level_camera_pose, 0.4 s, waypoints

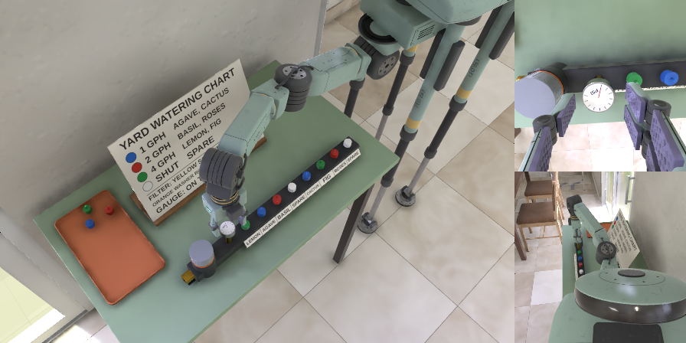R -71 1014 488, 0 100 0, 79 0 61, 54. Base. Camera 1160, 0 85 53, 100 0 0
R482753372500600500579500561054 B500500500

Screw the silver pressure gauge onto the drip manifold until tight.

R491742381
